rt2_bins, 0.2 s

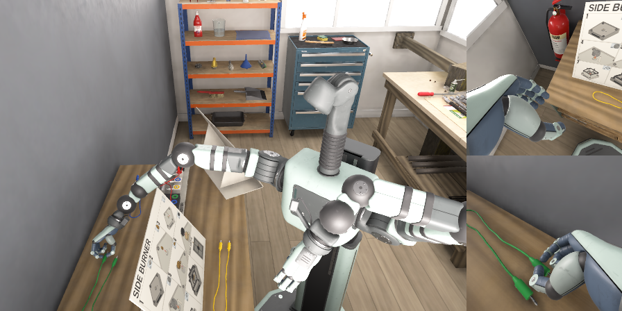R 591 -533 886, 35 50 -79, 82 -57 1, 2, tips 15 27 91, 15 47 91, 5 36 61, -9 34 55. L 410 81 1170, -23 -44 -87, -94 -12 31, 44, tips 12 -11 104, 17 -67 105, 3 -68 105, -11 -68 102. Base. Camera 881 336 1839, -63 -55 -55, -66 75 -1

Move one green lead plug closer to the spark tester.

0 128 128 129 128 128 128 255 128 129 127 128 127 128 128 128 127 128 128 127 128 128 128 128 128 128 116 128 128 128 128 128 128 128 128 128 128 128 128 128 128 128
